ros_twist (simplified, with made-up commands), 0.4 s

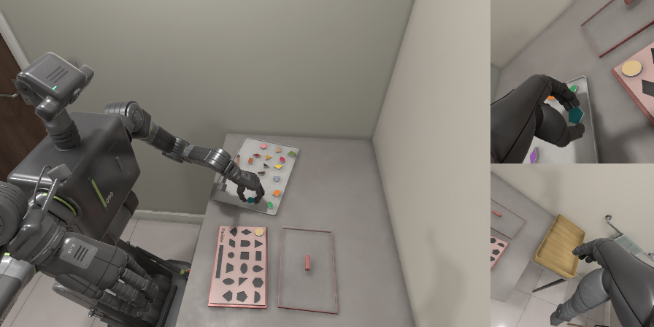R 312 -340 498, 0 0 -100, 100 0 0, 96, tips 15 -12 123, 21 106 124, 4 106 125, -13 107 122, -28 104 102. L 417 233 53, 0 0 -100, -99 -16 0, 28, tips 15 -25 124, 24 -68 126, 7 -68 125, -9 -40 59, -21 -40 53. Base. Camera 590 -538 1019, -17 70 -70, 98 19 -4

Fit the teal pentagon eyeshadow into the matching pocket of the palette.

right_twist: {linear: {x: 0.001, y: -0.002, z: -0.001}, angular: {x: 0.00, y: 0.00, z: 0.00}}
right_gripper: {position: 0.096}
right_thumb: {thumb_x: 0.000, thumb_y: 0.000, thumb_z: 0.000}
right_index: {index_x: 0.000, index_y: 0.000, index_z: 0.000}
right_middle: {middle_x: 0.000, middle_y: 0.000, middle_z: 0.000}
right_ring: {ring_x: 0.000, ring_y: 0.000, ring_z: 0.000}
right_little: {little_x: 0.000, little_y: 0.000, little_z: 0.000}
left_twist: {linear: {x: 0.024, y: -0.220, z: 0.023}, angular: {x: -0.01, y: 0.01, z: -0.38}}
left_gripper: {position: 0.013}
left_thumb: {thumb_x: 0.000, thumb_y: 0.000, thumb_z: 0.000}
left_index: {index_x: 0.000, index_y: 0.000, index_z: 0.000}
left_middle: {middle_x: 0.000, middle_y: 0.000, middle_z: 0.000}
left_ring: {ring_x: 0.000, ring_y: -0.002, ring_z: -0.003}
left_little: {little_x: -0.001, little_y: -0.002, little_z: -0.003}
cmd_vel: {linear: {x: 0.000, y: 0.000}, angular: {z: 0.000}}
